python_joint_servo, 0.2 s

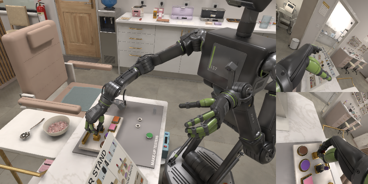R joints 59 28 -59 64 40 -54 29, 674 -214 87, 5 -2 -100, 100 8 5, 0, tips 16 40 123, 24 51 124, 5 60 125, -10 43 56, -22 42 51. L joints 23 14 -17 140 -10 -81 95, 506 151 379, 79 -54 -29, -60 -78 -17, 96, tips 15 12 123, 21 -106 124, 4 -106 125, -13 -107 122, -28 -104 102. Torso joints 451. Base. Camera 860 415 738, -47 -69 -56, -84 55 2
right.servo_j([1.021, 0.493, -1.026, 1.113, 0.691, -0.949, 0.510])
right.gripper.move(0.000)
right.move_thumb(0.016, 0.040, 0.123)
right.move_index(0.024, 0.051, 0.124)
right.move_middle(0.005, 0.060, 0.125)
right.move_ring(-0.010, 0.043, 0.056)
right.move_little(-0.022, 0.042, 0.051)
left.servo_j([0.410, 0.244, -0.302, 2.438, -0.177, -1.407, 1.655])
left.gripper.move(0.096)
left.move_thumb(0.015, 0.012, 0.123)
left.move_index(0.021, -0.106, 0.124)
left.move_middle(0.004, -0.106, 0.125)
left.move_ring(-0.013, -0.107, 0.122)
left.move_little(-0.028, -0.104, 0.102)
torso.move(0.451)
base.move(0.000, 0.000, 0.000)

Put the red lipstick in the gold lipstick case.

right.servo_j([1.019, 0.490, -1.026, 1.107, 0.688, -0.944, 0.510])
right.move_thumb(0.016, 0.042, 0.122)
right.move_index(0.023, 0.050, 0.123)
right.move_middle(0.005, 0.059, 0.124)
right.move_ring(-0.010, 0.042, 0.056)
right.move_little(-0.021, 0.041, 0.051)
left.servo_j([0.410, 0.244, -0.302, 2.436, -0.177, -1.406, 1.655])
